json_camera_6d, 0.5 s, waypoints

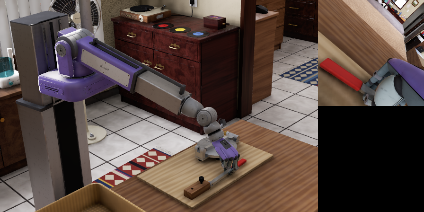R 275 252 1907, 1 91 42, 70 30 -65, 10, tips 14 33 122, 22 57 122, 7 58 122, -8 26 68, -17 30 58. Base. Camera 1054, -4 -91 -41
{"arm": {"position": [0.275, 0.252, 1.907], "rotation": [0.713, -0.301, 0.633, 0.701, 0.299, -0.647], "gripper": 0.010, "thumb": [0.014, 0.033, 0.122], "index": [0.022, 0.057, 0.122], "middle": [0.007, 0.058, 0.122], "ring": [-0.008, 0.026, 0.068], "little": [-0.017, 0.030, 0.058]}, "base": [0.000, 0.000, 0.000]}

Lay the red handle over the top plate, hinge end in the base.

{"arm": {"position": [0.274, 0.227, 1.901], "rotation": [0.713, -0.295, 0.636, 0.701, 0.297, -0.648], "gripper": 0.000, "thumb": [0.020, 0.065, 0.106], "index": [0.021, 0.040, 0.116], "middle": [0.005, 0.043, 0.114], "ring": [-0.008, 0.026, 0.068], "little": [-0.016, 0.030, 0.059]}, "base": [0.000, 0.000, 0.000]}
